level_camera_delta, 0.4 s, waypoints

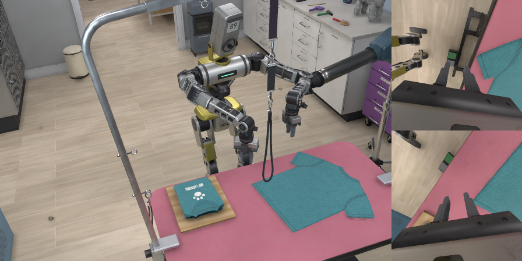R 152 1202 1457, 1 100 -1, 93 -1 -36, 33. L 401 1202 1658, 0 100 0, 30 0 -95, 32. Base. Camera 2189, -4 57 82, 100 8 0

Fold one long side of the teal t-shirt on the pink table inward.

R501502498500500500500 L501501498500500500500 B581500501
